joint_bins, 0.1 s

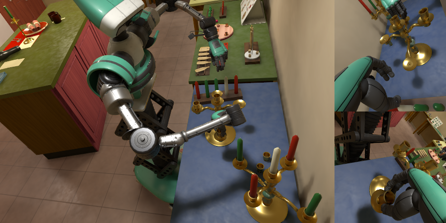R joints 59 51 -61 87 108 -92 -94, 428 -212 203, 1 2 -100, -56 83 1, 25, tips 15 25 125, 24 65 126, 6 66 126, -10 40 66, -21 39 60. L joints 103 74 -108 124 96 -46 -14, 398 166 274, 0 1 -100, -50 87 1, 42, tips 16 -18 124, 23 -75 125, 6 -75 125, -10 -40 66, -21 -39 60. Torso joints 342. Base. Camera 503 -862 1022, -29 65 -70, 96 20 -22

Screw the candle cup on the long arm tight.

122 143 128 145 127 158 161 26 129 132 127 128 126 127 128 126 127 128 128 126 129 128 126 128 128 128 128 128 128 128 112 128 128 128 128 128 128 128 128 128 128 128 128 128 128 128 129 128 128 128
